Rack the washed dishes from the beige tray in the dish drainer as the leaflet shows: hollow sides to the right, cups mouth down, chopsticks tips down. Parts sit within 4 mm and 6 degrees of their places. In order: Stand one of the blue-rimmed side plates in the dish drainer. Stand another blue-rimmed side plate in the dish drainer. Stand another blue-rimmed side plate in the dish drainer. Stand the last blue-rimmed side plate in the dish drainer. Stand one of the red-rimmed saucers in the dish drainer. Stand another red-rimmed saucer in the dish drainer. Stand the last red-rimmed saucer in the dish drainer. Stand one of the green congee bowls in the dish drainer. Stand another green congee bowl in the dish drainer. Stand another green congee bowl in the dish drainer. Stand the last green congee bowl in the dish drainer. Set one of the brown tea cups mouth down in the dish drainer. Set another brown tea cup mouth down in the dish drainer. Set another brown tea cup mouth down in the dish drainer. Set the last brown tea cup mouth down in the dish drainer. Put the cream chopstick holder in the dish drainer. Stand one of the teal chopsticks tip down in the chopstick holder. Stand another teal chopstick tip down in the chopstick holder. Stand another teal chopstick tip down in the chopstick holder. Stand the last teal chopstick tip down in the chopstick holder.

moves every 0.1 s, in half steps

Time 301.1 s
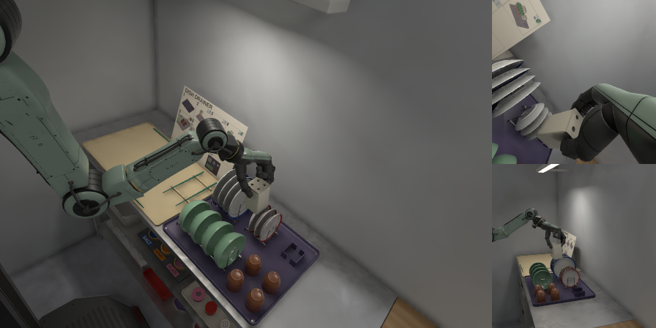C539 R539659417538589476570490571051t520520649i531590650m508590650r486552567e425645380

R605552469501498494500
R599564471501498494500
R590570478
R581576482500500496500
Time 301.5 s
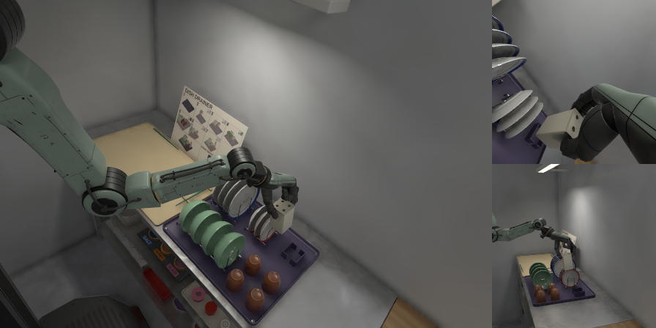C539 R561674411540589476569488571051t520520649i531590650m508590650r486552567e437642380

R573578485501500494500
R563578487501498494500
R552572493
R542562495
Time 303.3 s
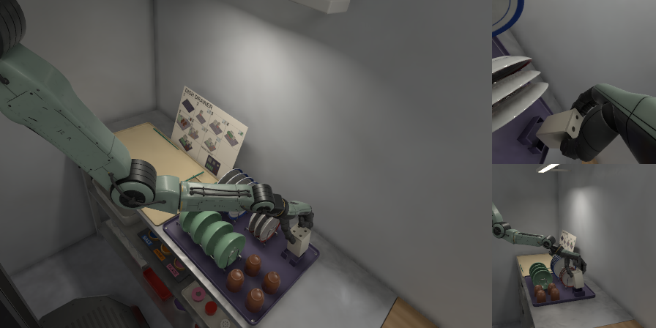C539 R580697408544587476568485571051t520520649i531590650m508590650r486552567e454633381

R498520499
R497514501
R493510506
R492504507502498501500
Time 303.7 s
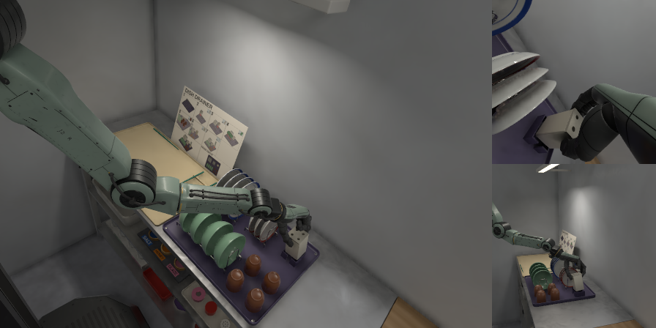C539 R579701408544587476568485571051t520520649i531590650m508590650r486552567e454633381

R500502500506498505500
R508502493511498510500
R512500488512498512500
R510500487512498512500
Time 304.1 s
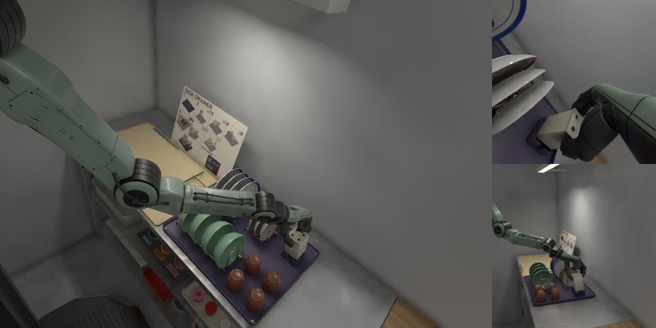C539 R580702407539591483568484571051t520520649i531590650m508590650r486552567e458631380

R505498489507498508500
R498498490
R498500495498500504500
R501500498495500506500
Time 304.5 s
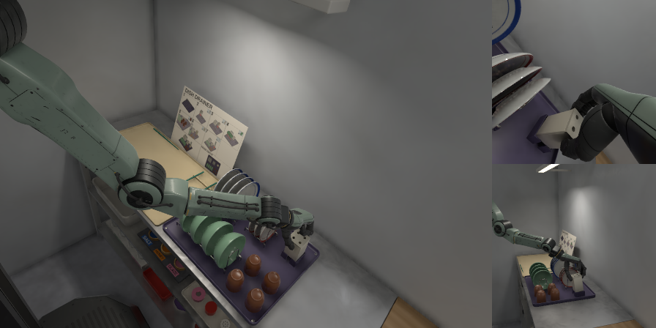C539 R580702406535593486568486572051t520520649i531590650m508590650r486552567e460630378

R506502505491500509500
R509506509488500512500
R511506510488500512500
R507506510491500509500
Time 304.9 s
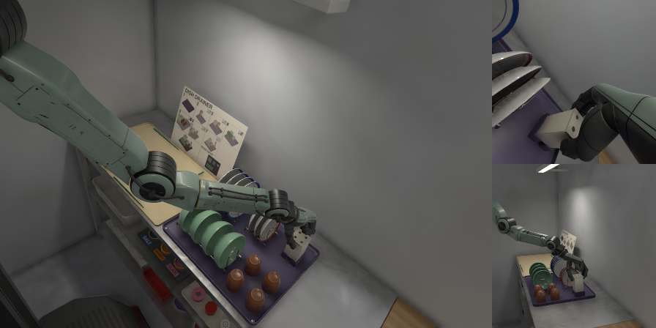C539 R582703407528594479569496573051t520520649i531590650m508590650r486552567e467624381

R503510508496500505500
R501514503
R500518500
R499518502
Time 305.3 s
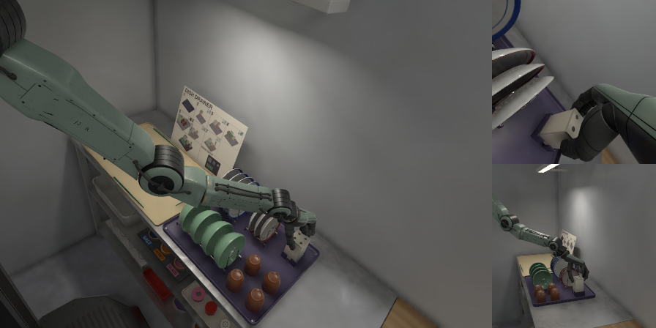C539 R582707408526594477569499573051t520520649i531590650m508590650r486552567e471621383

R499516502
R500510500
R500504500
hold
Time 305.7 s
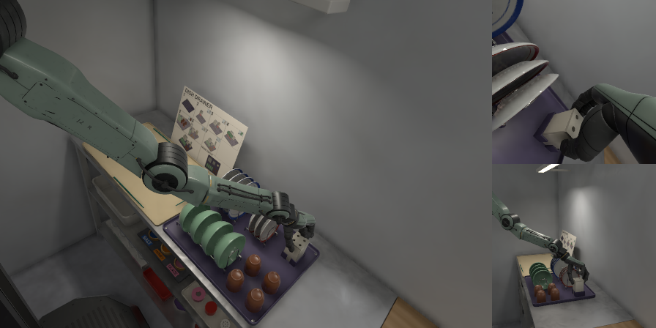C539 R582709408526594477569499573051t520520649i531590650m508590650r486552567e473619383

hold
hold
R498500499
hold
hold
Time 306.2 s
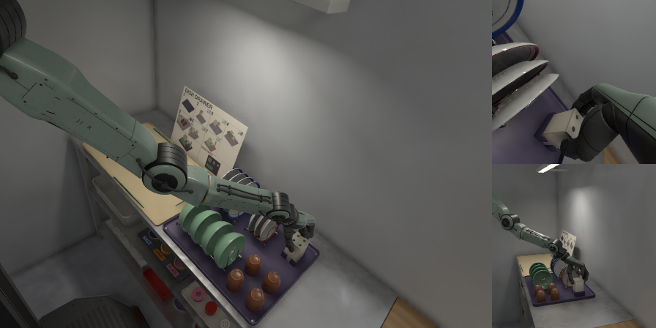C539 R582709408526594477569499573051t520520649i531590650m508590650r486552567e472619383

hold
R500500500t501508499i500496499m500496499
Rt500499500i500499500m500499500
Ri500501500m500501500
hold
Rt500500499i500501500m500501500
Rt500499500i500501500m500501500
Rt500495500i500506500m500506500r500500501
Ri500506500m500507500r500498505
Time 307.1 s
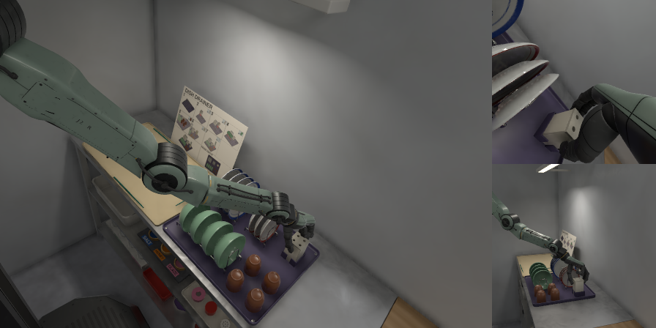C539 R582709408526594477569499573060t520515648i531595650m508595650r486552568e472619383

Rt500498500m500504500r500499506
Ri500501500r500499506
Rr500499506
Rr500498505
